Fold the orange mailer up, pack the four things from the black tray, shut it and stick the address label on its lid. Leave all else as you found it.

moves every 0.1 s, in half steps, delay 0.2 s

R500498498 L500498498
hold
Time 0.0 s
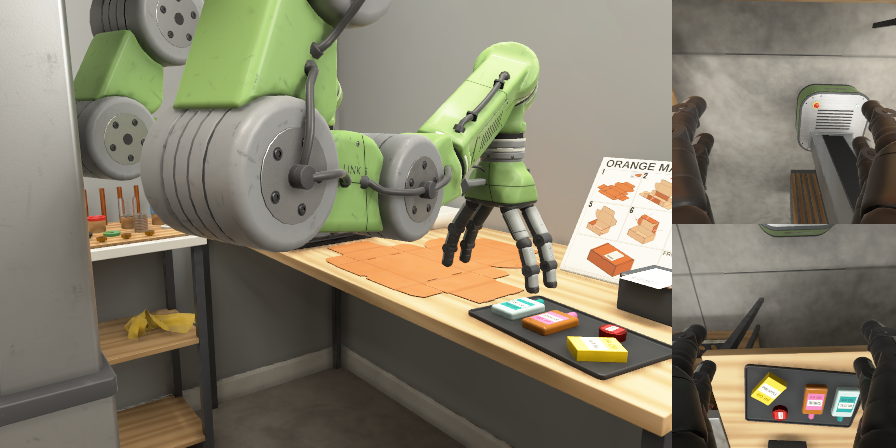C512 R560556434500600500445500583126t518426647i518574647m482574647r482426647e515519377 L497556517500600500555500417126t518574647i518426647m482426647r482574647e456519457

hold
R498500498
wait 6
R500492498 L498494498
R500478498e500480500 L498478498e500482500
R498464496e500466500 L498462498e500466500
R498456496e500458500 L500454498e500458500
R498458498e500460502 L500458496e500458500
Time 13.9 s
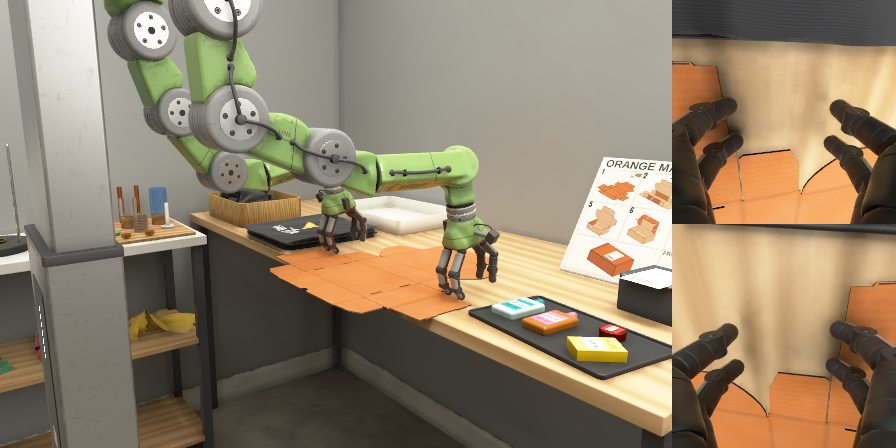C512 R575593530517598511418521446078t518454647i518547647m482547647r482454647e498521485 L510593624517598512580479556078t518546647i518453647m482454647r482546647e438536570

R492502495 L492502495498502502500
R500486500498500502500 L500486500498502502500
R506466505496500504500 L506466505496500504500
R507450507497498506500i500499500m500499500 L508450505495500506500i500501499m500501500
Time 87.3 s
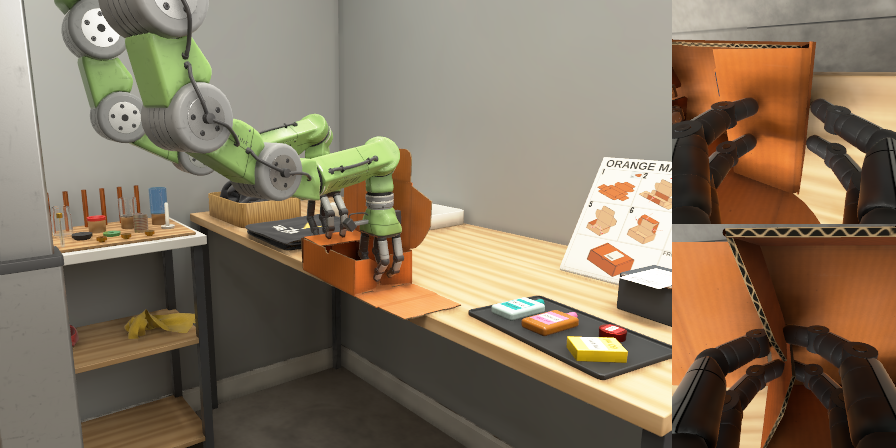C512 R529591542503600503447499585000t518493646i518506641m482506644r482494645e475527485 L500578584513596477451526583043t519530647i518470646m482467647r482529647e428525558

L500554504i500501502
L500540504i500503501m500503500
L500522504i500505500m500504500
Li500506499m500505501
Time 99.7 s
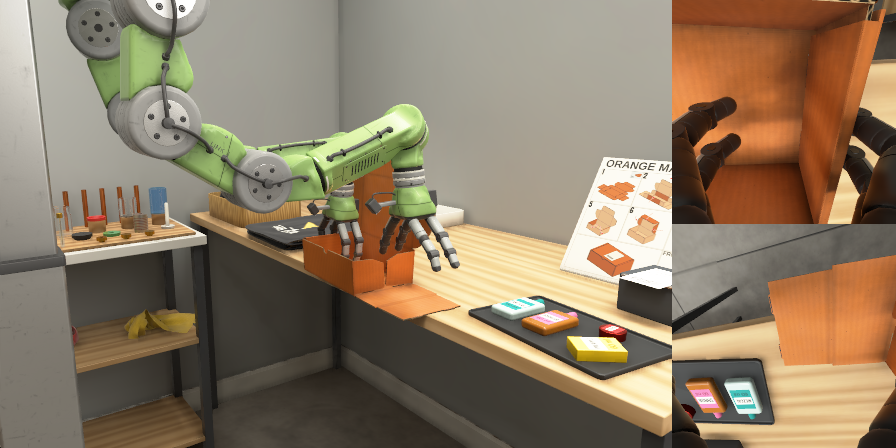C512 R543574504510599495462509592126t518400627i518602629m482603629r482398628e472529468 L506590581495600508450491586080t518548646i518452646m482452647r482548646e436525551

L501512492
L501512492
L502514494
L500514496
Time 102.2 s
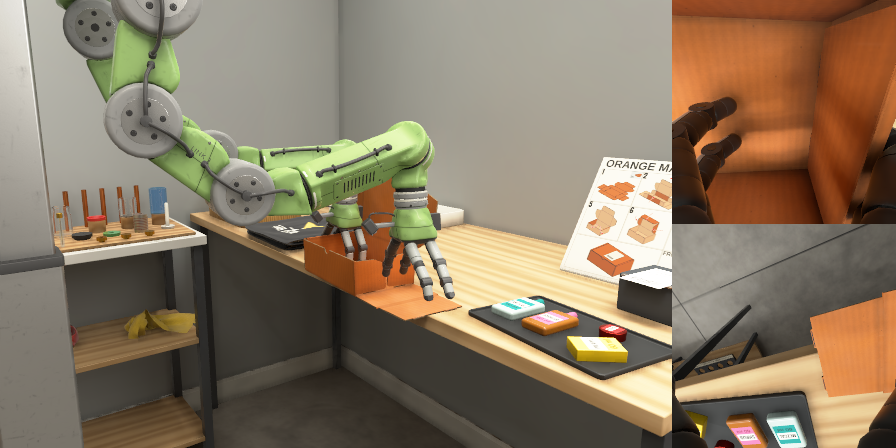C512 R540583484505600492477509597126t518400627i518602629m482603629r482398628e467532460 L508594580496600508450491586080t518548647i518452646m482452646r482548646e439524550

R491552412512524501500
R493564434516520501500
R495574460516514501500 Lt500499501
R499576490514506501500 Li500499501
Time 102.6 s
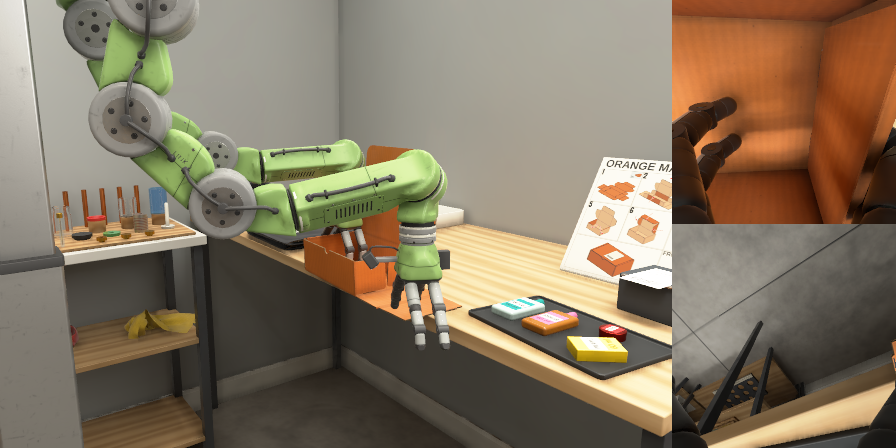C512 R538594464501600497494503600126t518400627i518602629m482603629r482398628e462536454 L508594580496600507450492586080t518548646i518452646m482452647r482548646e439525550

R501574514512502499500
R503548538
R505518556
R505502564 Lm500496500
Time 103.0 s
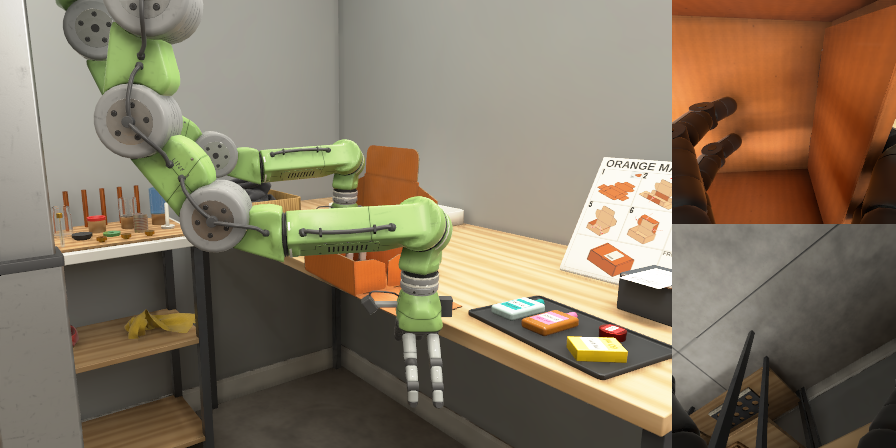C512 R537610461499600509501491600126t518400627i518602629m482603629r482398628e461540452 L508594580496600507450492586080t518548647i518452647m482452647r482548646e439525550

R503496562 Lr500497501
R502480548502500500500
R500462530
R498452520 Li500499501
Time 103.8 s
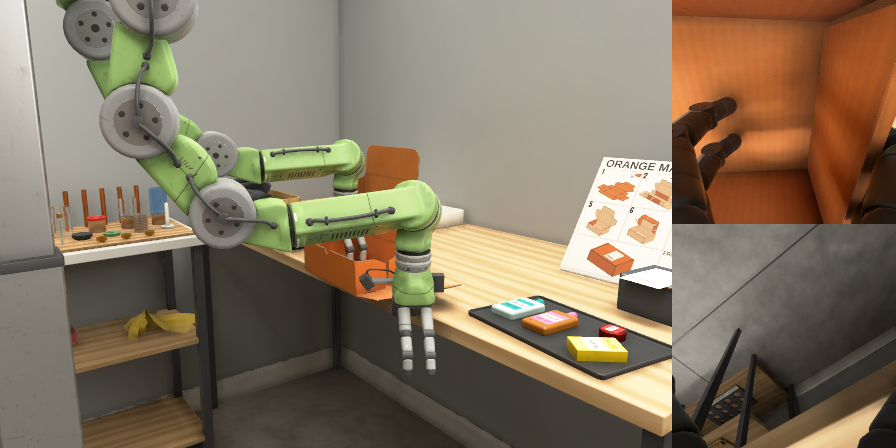C512 R537603478501600509501491600126t518400627i518602629m482602629r482398628e462539455 L509594580496600507450492586080t518548647i518452647m482452647r482548647e439525550

R512446543508488501500i500502499 Lm500496500
R516450549506484502500 Lt500499500
R514454551506480502500i500502499
R514456553504474502500i500502498 Lt499499500
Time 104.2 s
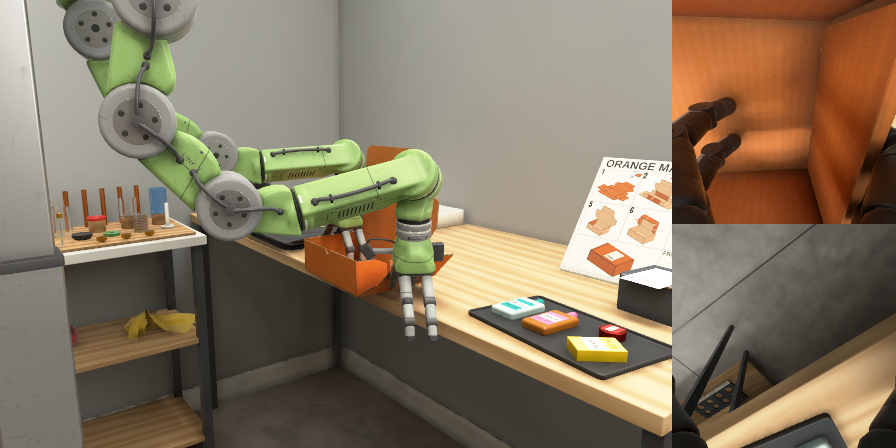C512 R538591485500599512495488599126t518400627i518602629m482602629r482398628e465536457 L509594580496600508449492586080t519548647i518452647m482452647r482548647e439525550

R514460551502472502500i500502497 Lr500496500
R511474533500482500500i500503496
R505492512500494500500
Ri500505496 Lr500497500
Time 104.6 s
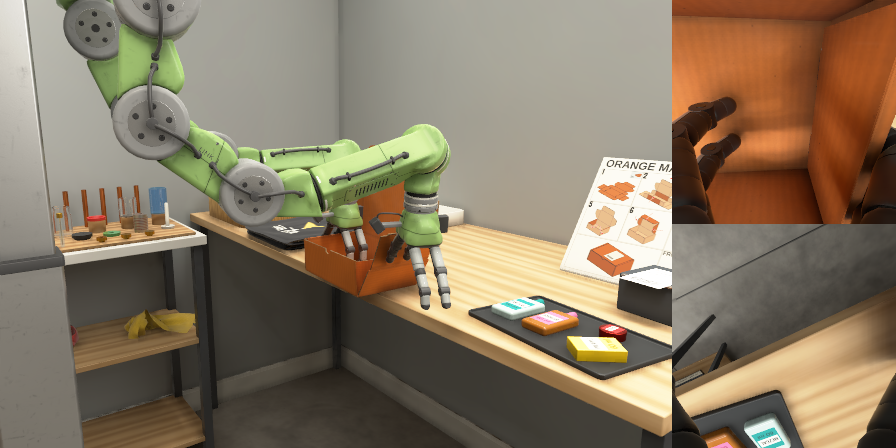C512 R541581496497599514477486596126t518400627i518600631m482602629r482398628e472532461 L509594580496600508449492586080t519548647i518452647m482452647r482548647e439525550

Ri500505496 Lt500500499i500500501
Rt500505506i500501500r500505505 Lm500497500
Rt500516514i500499501r500511509
Rt500522516r500514511 Lr500498500
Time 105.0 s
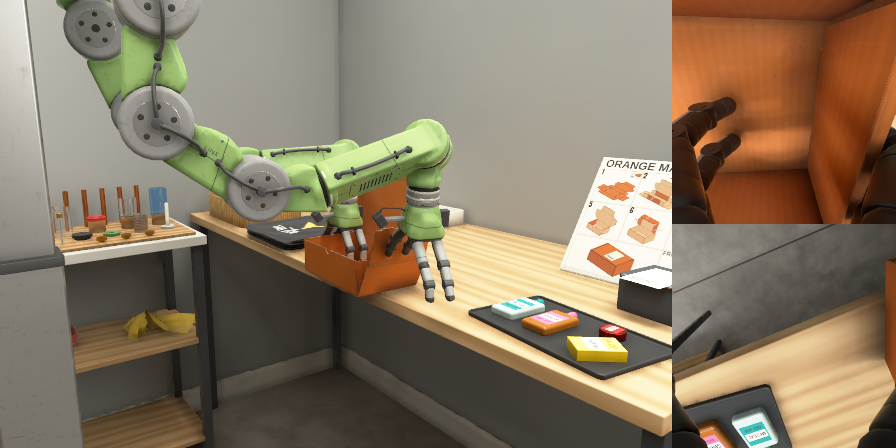C512 R542580498497599514475486596126t518400627i518602629m482602629r482398628e473531462 L509594580496600507449492586080t518548646i518452647m482452647r482547647e439525550

Rt500514509r500515510 Lt500500501
Rt500518509r500515509
Rt500518508r500516508
Rt500516507i500501499r500516507
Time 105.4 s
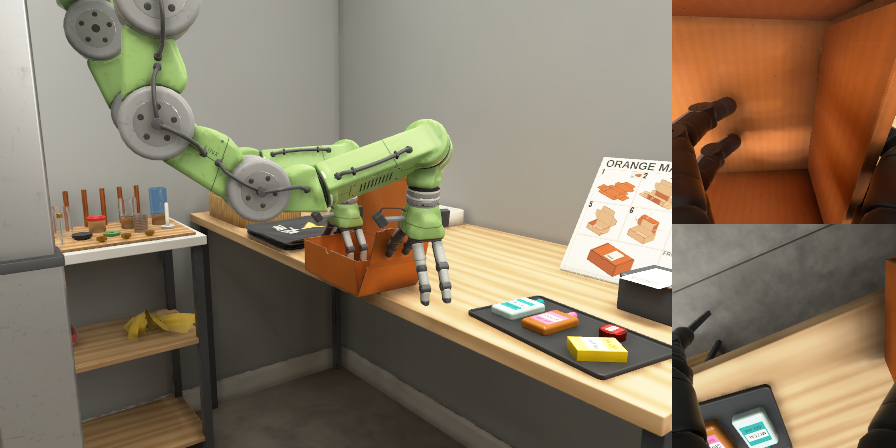C512 R542580498497599514475485596126t518419643i518600631m482602629r482411639e473531462 L509594580496600507449492586080t518548646i518452646m482452647r482548646e439525550

Rr500516506
Rr500517505
Rr500517504
Rr500514503
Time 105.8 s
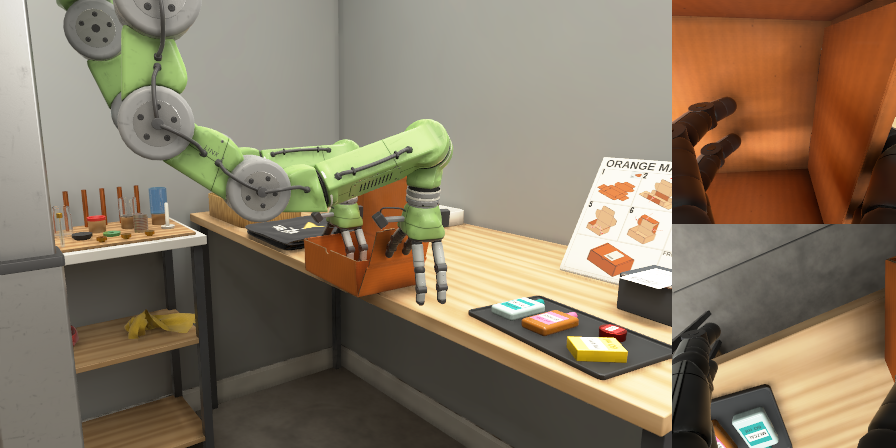C512 R542580498496599514475485596126t518438651i518600631m482602629r482430648e473531462 L509594580496600507449492586081t518548647i518452646m482452647r482548646e439525550

Rt500501500r500511501
Rr500508500 Lt500499500
Rt500502500i500494505m500495505r500506500 Lr500498501
Rt500502500i500490508m500486510r500506499 Li500500501
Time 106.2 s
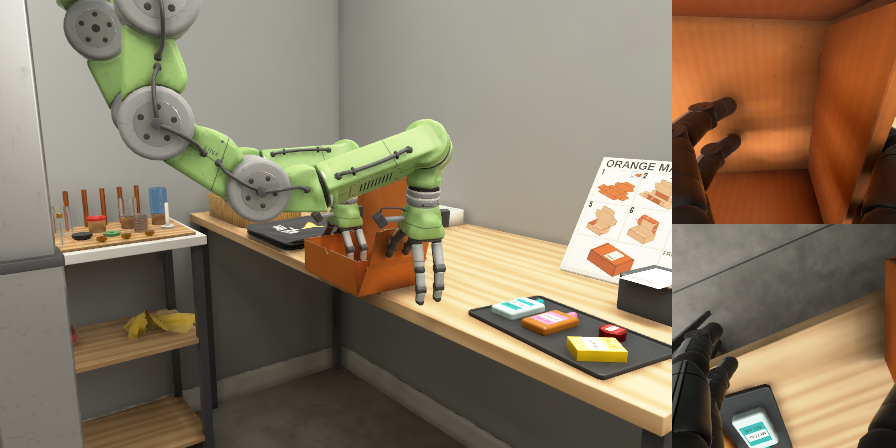C512 R542580498496599514475485596126t518439651i518600631m482602629r482448652e473531462 L509594580496600507450492586081t518548647i518452646m482452647r482548646e439525550

Rt500503500m500486510r500506499
Rt500504501m500485510r500505499 Lr500497501
Rt500504500i500496502m500485508r500506498 Lm500497500
Rt500504501i500496503m500484508r500505499
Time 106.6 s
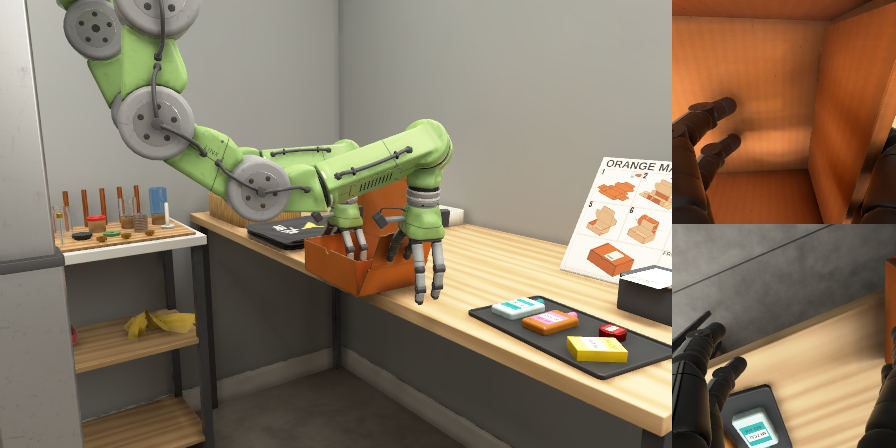C512 R542580498496599514475485596126t518442651i518591638m482592637r482456652e473531462 L509594580496600507450492586080t518548647i518452646m482452647r482549647e439525550

Rt500505500i500495503m500484507r500505498
Rt500506500i500495503m500484506r500505498 Lr500496500
Ri500495503m500483505r500505498
Rt500506499i500495503m500484504r500505498 Li500501501
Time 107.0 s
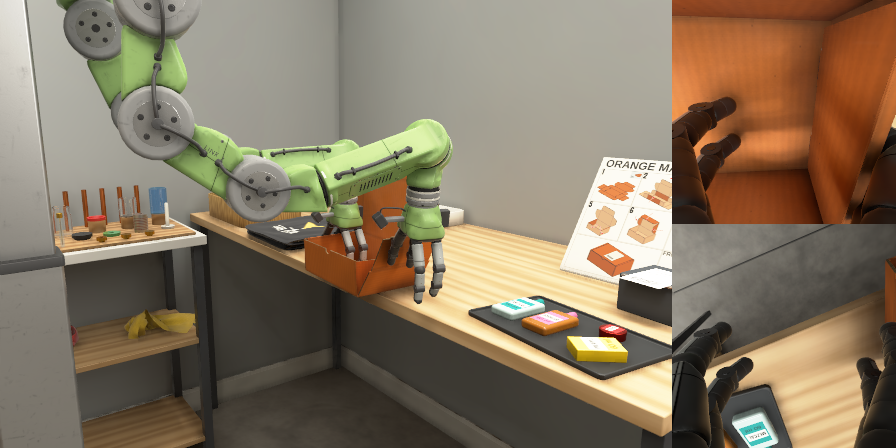C512 R542580498497599514475485596122t518447652i518585642m482574647r482463650e473531462 L509594580496600507449492586080t518548647i518452646m482452647r482549647e439525550

Rt500506499i500495503m500487502r500504498
Rt500506499i500494503m500490501
Rt500507498i500494502m500493500
Rt500508498i500494503m500493500 Lm500498500
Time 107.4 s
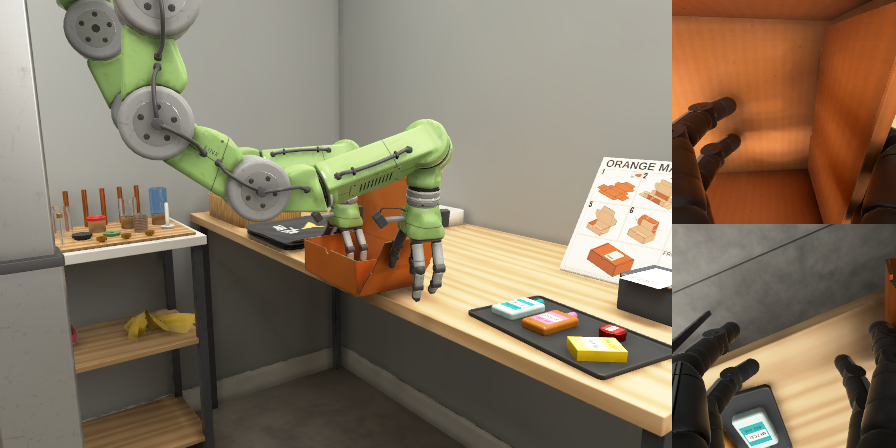C512 R542580498497599514475485596107t518455651i518579645m482555652r482469647e473531462 L509594580496600507449492586080t518548647i518452646m482452647r482548647e439525550

Rt500492496i500501499m500506497
Rt500508497i500504497m500494499
Ri500501498m500493499 Lr500497500
Ri500483505m500489500
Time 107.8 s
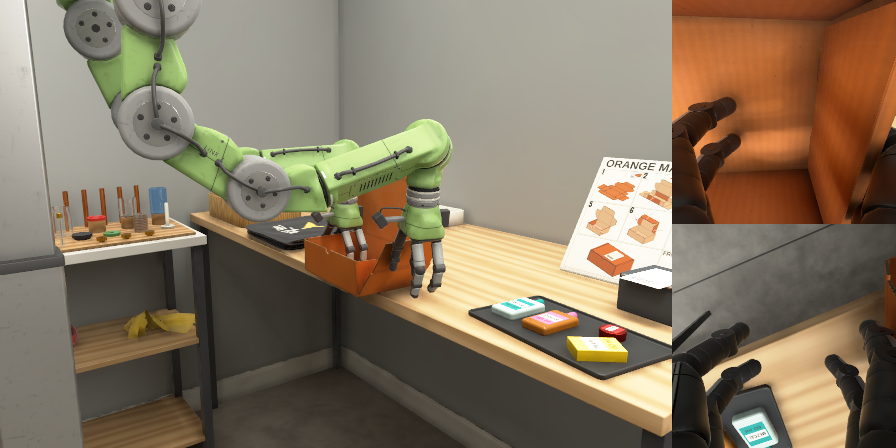C512 R542580498497599514475485596096t518461649i518573648m482548652r482470646e473531462 L509594580496600507449492586080t518548647i518452646m482452646r482548647e439525550

Ri500483505m500492499 Lt501500500r500498500
Ri500483504m500493498 Li500501502
Ri500483503m500495498
Ri500483502m500495498
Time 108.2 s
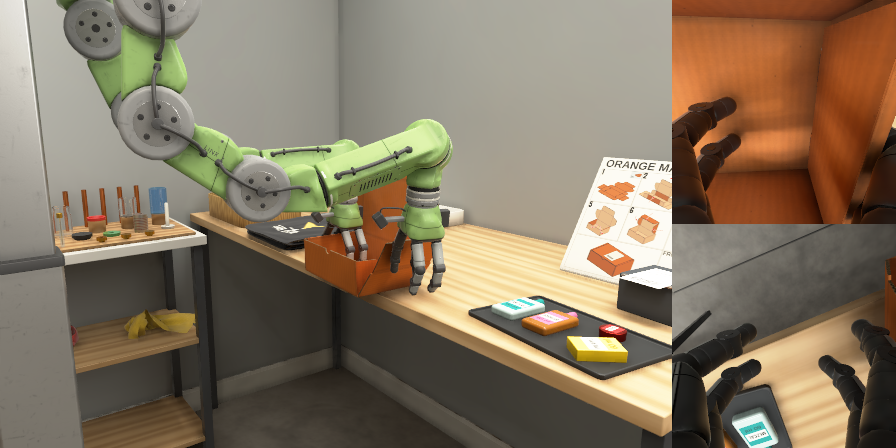C512 R542580498497599514475485596077t518470647i518563650m482540651r482470646e473531462 L509594580496600507449492586080t519548647i518452646m482452646r482548646e439525550

Ri500483501m500495498
Ri500486500m500495498 Lt499500499
Ri500493499 Li500501501m500501500
Ri500502498 Lt499499500
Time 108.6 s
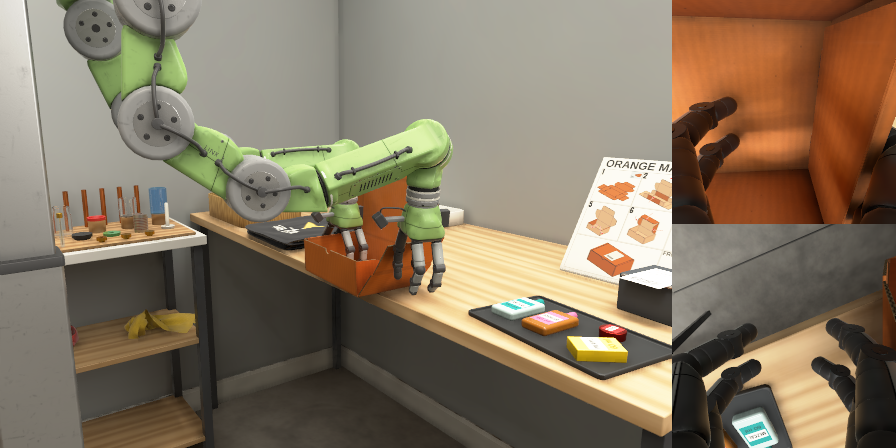C512 R542580498497599514475485596057t518470647i518543653m482533648r482470646e473531462 L509594580496600507450492586080t519548647i518452647m482451647r482548646e439525550

Ri500506498
R500498504500498500500i500506498 Lm500502500r500496501
R508494523506486502500i500506497 Li500500501
R516488545510472505500i500506497
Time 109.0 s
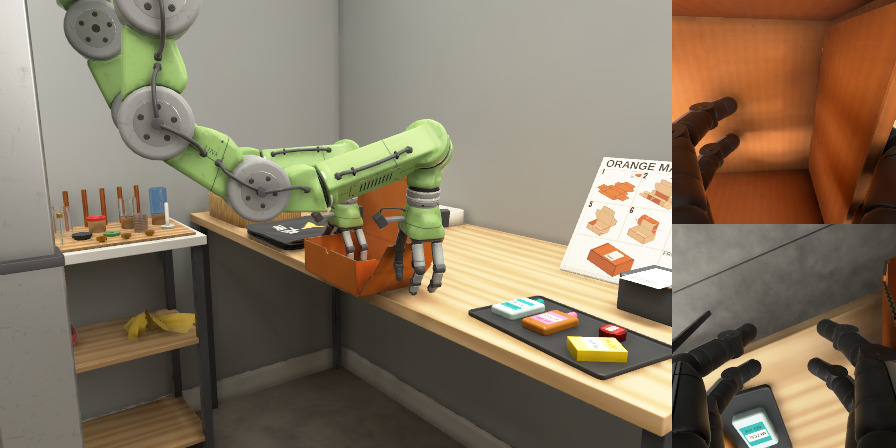C512 R542580498497599514475485596052t518470647i518538651m482530647r482470646e473531462 L509594580496600507449492586080t518548646i518452647m482451646r482549646e439525550

R519486555513466507500i500502498
R517482555512468505500i500501499
R498474552510480503500
R480464552506492502500 Lt500499500
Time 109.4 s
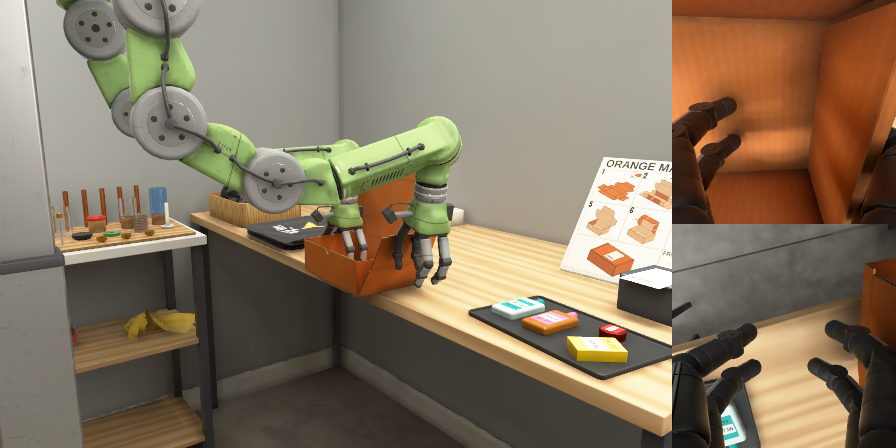C512 R544578506490598519459478589058t518470647i518543648m482530647r482470646e480528466 L509594580496600507449492586080t518548646i518452647m482452646r482548647e439525550

R472462550504498502500
R472466550
R472472548 Lt501498500
R472480546498500500500 Lt501498501
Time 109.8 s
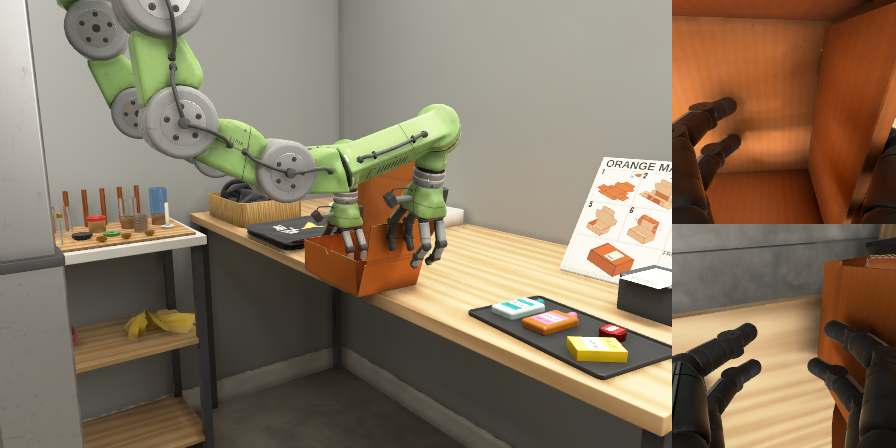C512 R542571517487596523451473583056t518470647i518542648m482530647r482470646e482525470 L509594580496600507449492586080t518548646i518452646m482452646r482548647e439525550

R474488544
R476494544 Lr500496500
R477504540
R479510536
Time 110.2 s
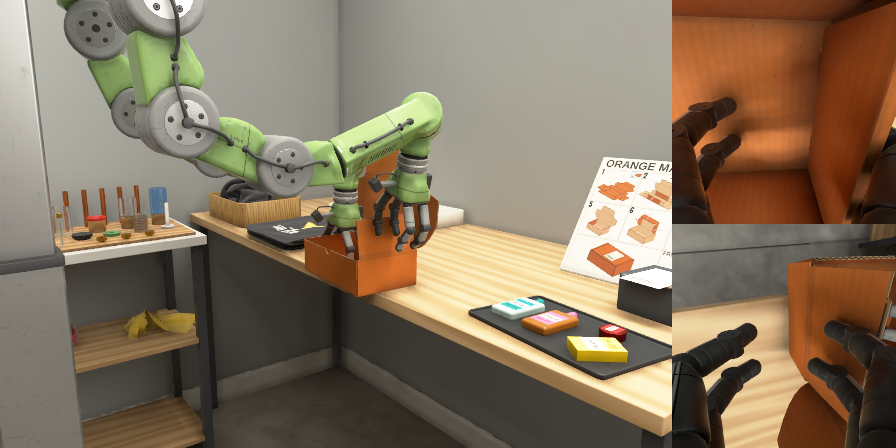C512 R536566527487597523451474583056t518470647i518542648m482530647r482470646e480524474 L509594580496600507449492586080t519547647i518452646m482452646r482548647e439525550

R482520530 Lt499499500m500500501
R486530523
R491536515
R495540508
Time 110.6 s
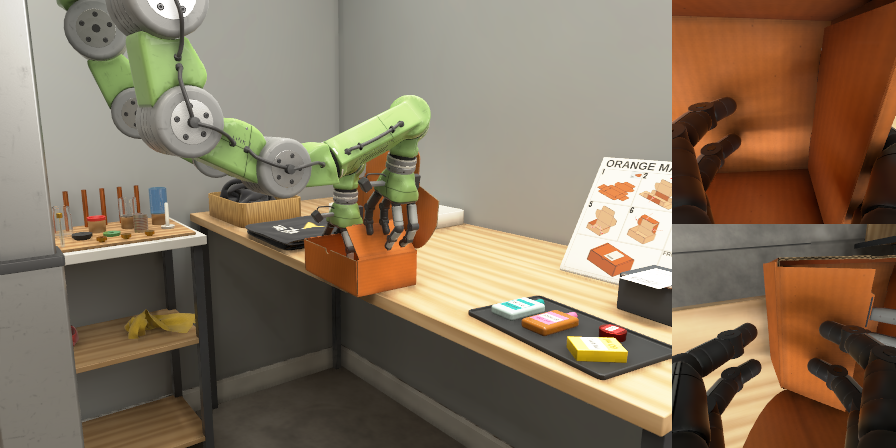C512 R531568535486597522451474583052t518470647i518538648m482530647r482470646e479525477 L509594580496600507450492586080t519547647i518452646m482452646r482548646e439525550

R498542504e494506497
R500544502 Li500501501
R500546500
R500546500
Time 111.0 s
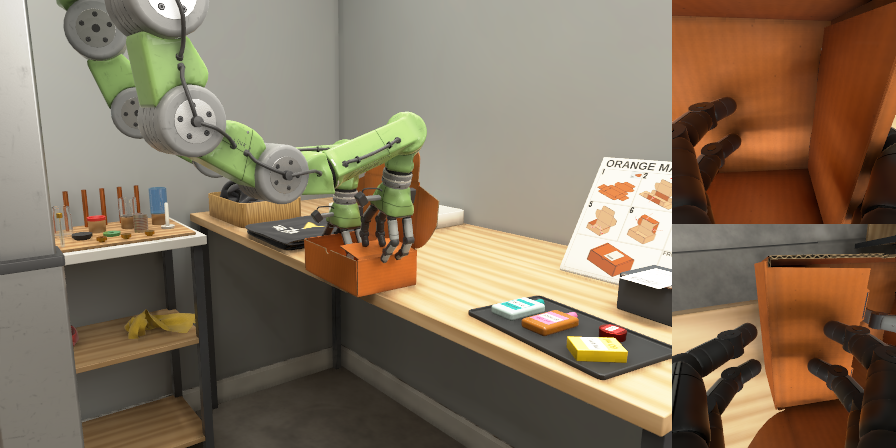C512 R530576537486596523451473583057t518470647i518542648m482530646r482470646e478527477 L509594580496600507450492586080t518547647i518452647m482452647r482548646e439525550

R500546500m500499501 Lt500500499r500497501
R500546498m500497501
R502530498m500496501
Rm500493500
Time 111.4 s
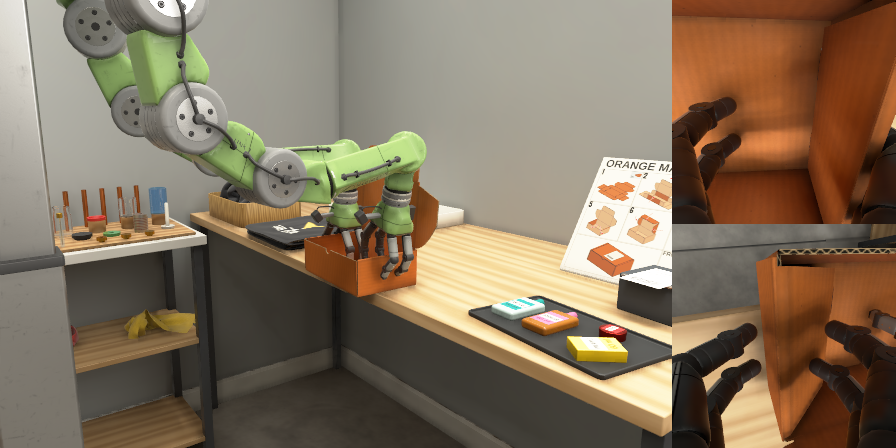C512 R530586538486596523451473583057t518470647i518543648m482531646r482470646e477529477 L509594580496600507450492586080t518548647i518452647m482452647r482548647e439524550

Rm500492499
Rm500492498 Lr500497500
Rm500492497
Rm500494497 Lt501499501m500500499
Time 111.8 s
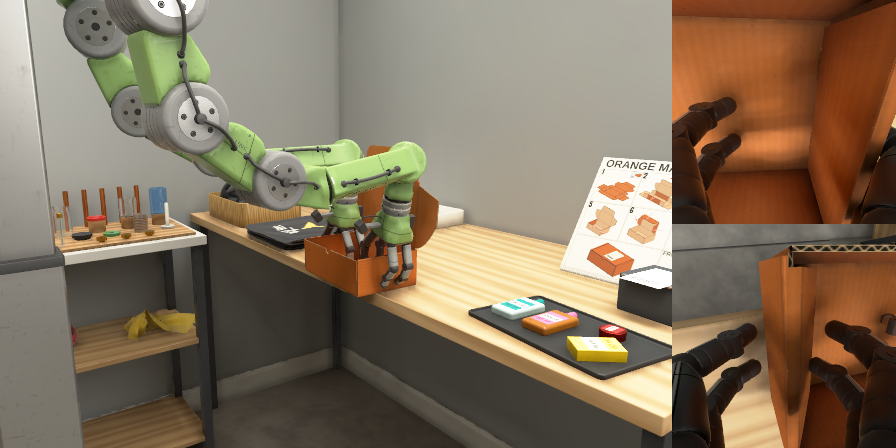C512 R530589538486596523451473583057t518470647i518543648m482529647r482470646e477530477 L509594580497600507450492586080t518548646i518452647m482452647r482548647e439524550

Rm500496497
R502500498m500498498 Li500502501
Rt500505500i500497499m500501501r500505500
R500498496498502498500m500502501 Lm500500501
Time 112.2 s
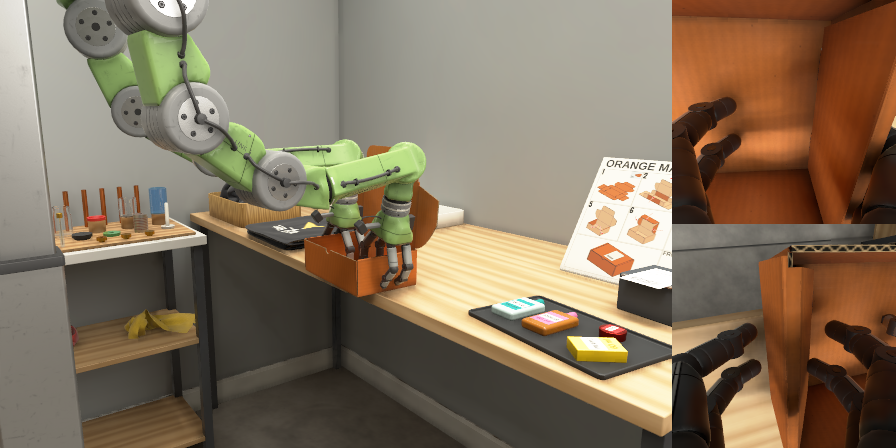C512 R530590538486596523451474583057t518470647i518543648m482528646r482470646e477530477 L509594580496600507450492586080t519548647i518452646m482452646r482548647e439524550

R498498496496502496500t500505500i500496499m500501501
R498498496494500497500t500505500i500495499r500505500 Lt499500500
R498500494494500497500t500505500i500495500m500499500
R498500494494500498500t500505500i500495500m500499500r500505500
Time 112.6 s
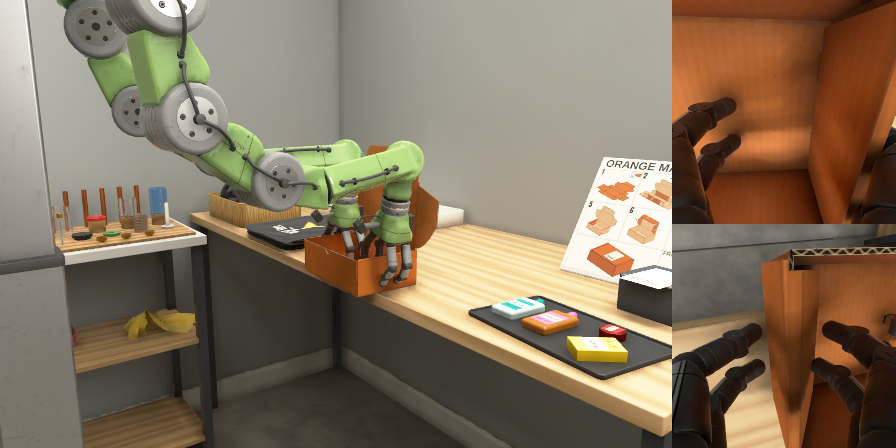C512 R530589537488597521451476584049t518475647i518540647m482533647r482475646e476530476 L509594580496600507450492586080t519548647i518452646m482452646r482548647e439524550

R498500496494500498500t500505500i500495500m500499500r500505500
R498500496496500496500t500505500i500495500m500499500r500505500
R498500494496498496500t500505500i500499500r500505500
R498500494494498497500t500505500i500501500r500505500
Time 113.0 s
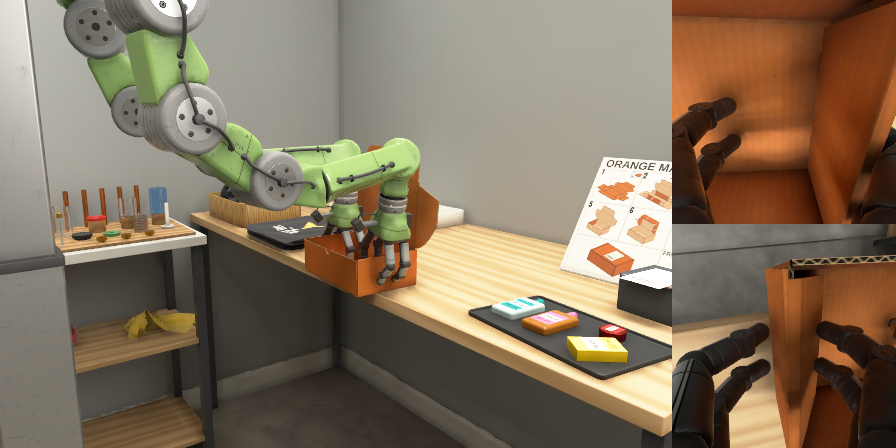C512 R529589536490598517451480585038t518481647i518535647m482535647r482480646e476530477 L509594580496600507450492586080t518548647i518452646m482452647r482548647e439524550

R498500496494500498500t500505500r500505500 Lt500499499
R498500496494500498500t500505500i500499500m500499500r500505500 Lr500498500
R498498496496500496500t500500499i500499500r500505500
R498498494496500496500t500499499m500499499r500505500
